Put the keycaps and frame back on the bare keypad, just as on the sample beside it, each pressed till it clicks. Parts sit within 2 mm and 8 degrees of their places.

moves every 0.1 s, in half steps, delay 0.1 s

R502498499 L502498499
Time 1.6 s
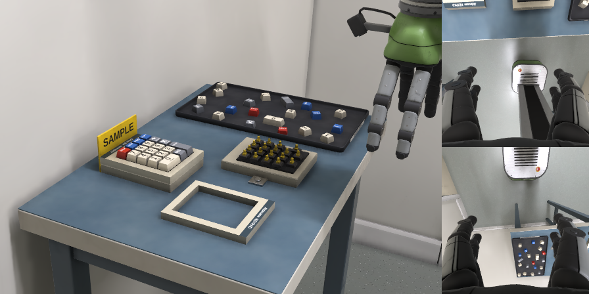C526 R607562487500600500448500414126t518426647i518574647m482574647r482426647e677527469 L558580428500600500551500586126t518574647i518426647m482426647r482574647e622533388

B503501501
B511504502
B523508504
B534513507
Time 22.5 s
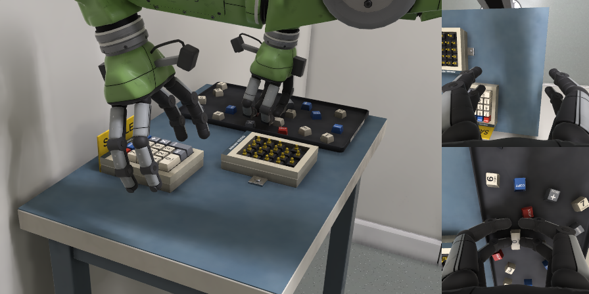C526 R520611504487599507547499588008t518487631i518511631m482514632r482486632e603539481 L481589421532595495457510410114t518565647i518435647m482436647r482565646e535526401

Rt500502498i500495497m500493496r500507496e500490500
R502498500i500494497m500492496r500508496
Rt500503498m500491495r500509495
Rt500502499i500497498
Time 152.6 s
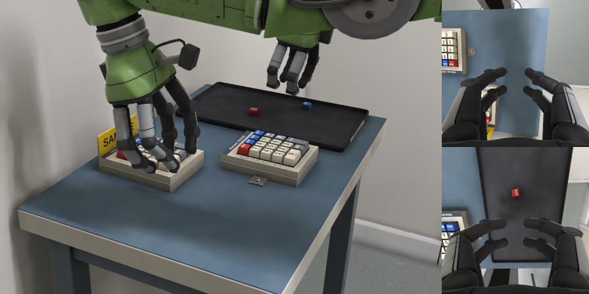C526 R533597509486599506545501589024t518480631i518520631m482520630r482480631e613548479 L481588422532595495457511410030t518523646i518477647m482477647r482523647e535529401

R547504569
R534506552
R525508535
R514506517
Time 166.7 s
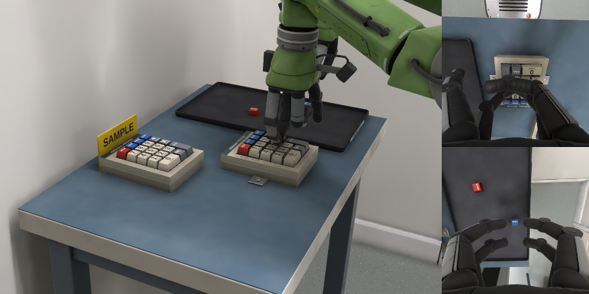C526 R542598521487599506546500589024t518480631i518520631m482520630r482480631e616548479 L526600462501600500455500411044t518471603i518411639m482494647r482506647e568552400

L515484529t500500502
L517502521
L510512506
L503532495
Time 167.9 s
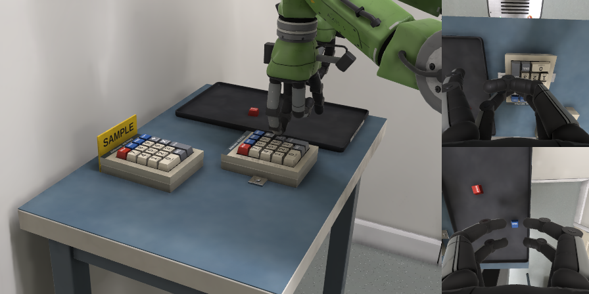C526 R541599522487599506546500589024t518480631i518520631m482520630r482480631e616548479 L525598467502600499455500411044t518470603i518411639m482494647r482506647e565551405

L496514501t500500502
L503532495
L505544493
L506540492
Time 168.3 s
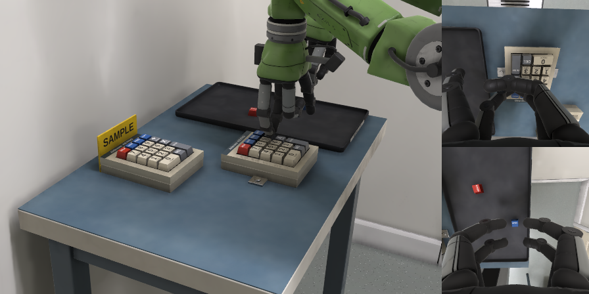C526 R542598521487599507546500589024t518480631i518520631m482520630r482480631e616548479 L524601468502600499455500411044t518471605i518411639m482494646r482506646e565551405

L505532493t500500498
L501506496t500500497
L497480495
L490476484
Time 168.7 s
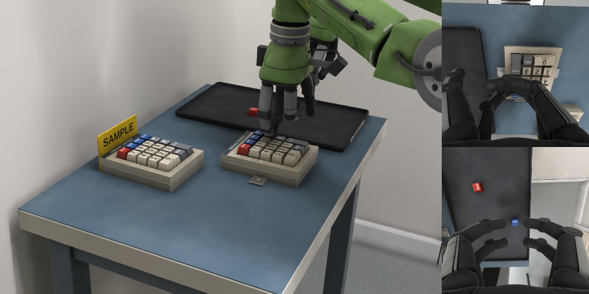C526 R542598521487599506546500589024t518480631i518520631m482520630r482480631e616548479 L524600468501600500455500411044t518470603i518411639m482494647r482506647e565551405

L487484472
L494502473t500500501
L499512486
L503530493t500500502
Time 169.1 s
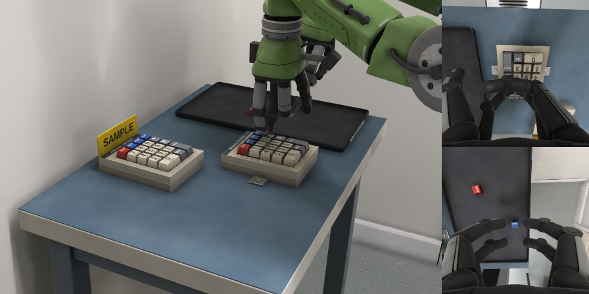C526 R542598521487599506546500589024t518480631i518520631m482520630r482480631e616548479 L521599464502600499455500411044t518470603i518411639m482494647r482506647e565551404

L505544495
L505540495t500500502
hold
L503536493
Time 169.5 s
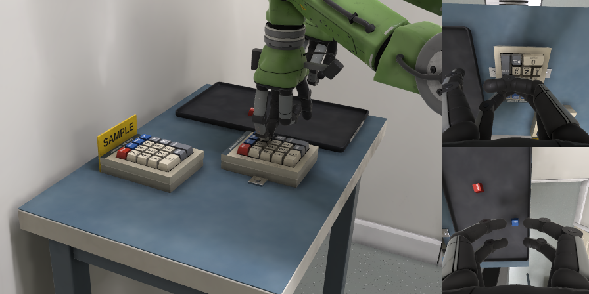C526 R542598521487599507546500589024t518480631i518520631m482520630r482480631e616548479 L522601464500600501455501411044t518470605i518411639m482495646r482507646e566552403

hold
L503530493t500500498
L499506496
L497480497
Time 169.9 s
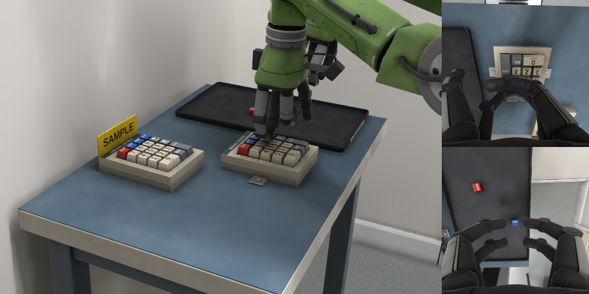C526 R542598521487599507546500589024t518480631i518520631m482520630r482480631e616548479 L522601464500600501455500411044t518470604i518411639m482494646r482506646e566552403

L490476484
L486484473
L492502473
L501512485
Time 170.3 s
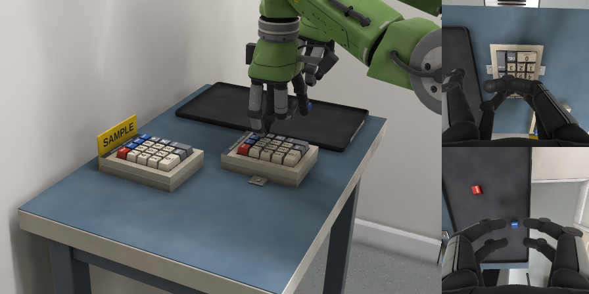C526 R541598522487599506546500589024t518480631i518520631m482520630r482480631e616548479 L519598461502600499455500411044t518470603i518411639m482494647r482506647e565551402

L505532493t500500501
L503544495
L505540495t500500502
L503532495
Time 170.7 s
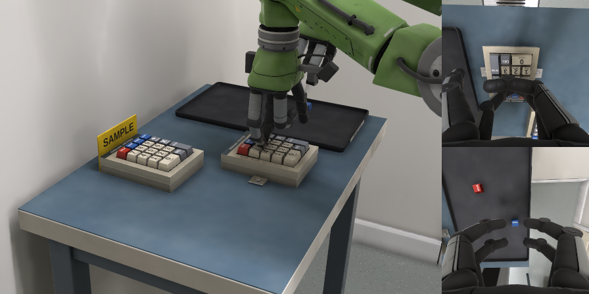C526 R542598521487599507546500589024t518480631i518520631m482520630r482480631e616548479 L520601460501600500455501411044t518470604i518411639m482494646r482506646e566552401

L500506498
L497480497
Re500502500 L490476484t500500498e496484501
L486484473t500500497
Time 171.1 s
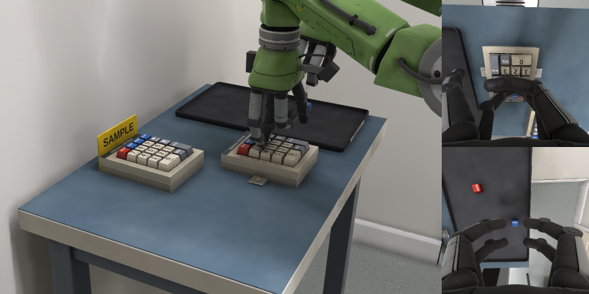C526 R541599522487599506546500589024t518480631i518520631m482520630r482480631e616548479 L518598459502600499455500411044t518470605i518411639m482494647r482506647e566551401

L494502473
L501512485
L503530495
L503544497t500500501
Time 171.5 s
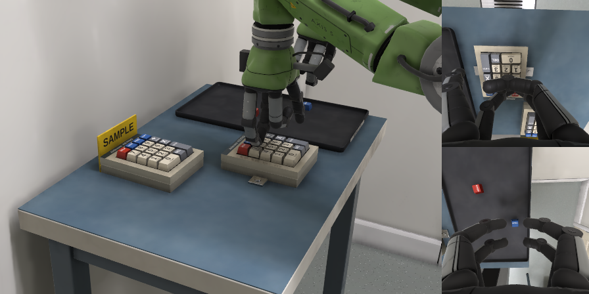C526 R542598521487599507546500589024t518480631i518520631m482520630r482480631e616548479 L517600455502600499455500411044t518470602i518411639m482494647r482506647e566551399

L505540495
L503532493
L500506498t500500502
L496480501
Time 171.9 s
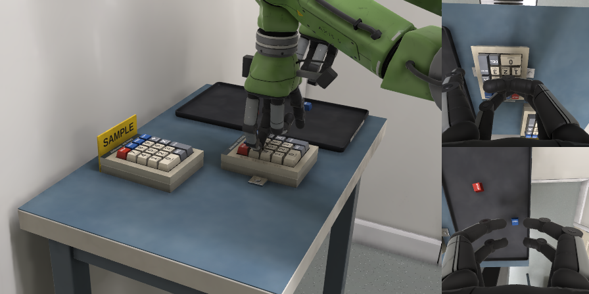C526 R542598521486599507546500589024t518480631i518520631m482520630r482480631e616548479 L517601455500600500455500411044t518470603i518411639m482494646r482506646e567552399

L481476508
L473484514
L481500508
L496512501t500500498
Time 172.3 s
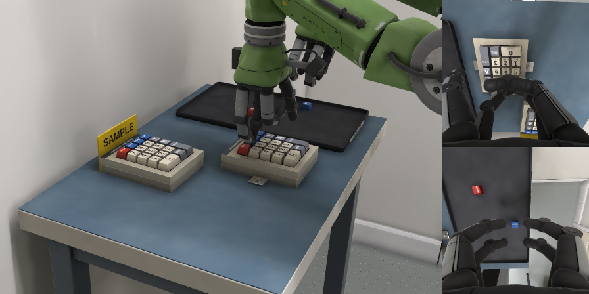C526 R541598522487599506546500589024t518480631i518520631m482520630r482480631e616548479 L513598458502600499455500411044t518470605i518411639m482494647r482506647e563550403

L505532495
L505544495
L505540493
L505532493
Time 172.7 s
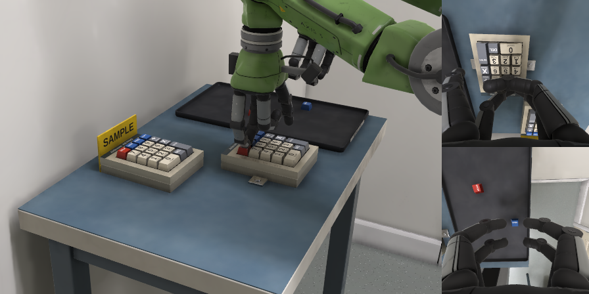C526 R542598521487599507546500589024t518480631i518520631m482520630r482480631e616548479 L513601457500600500455500411044t518470603i518411639m482494646r482506646e564551402

L501506496t500500501
L500480502
L506476517t500500501
L515482529t500500501
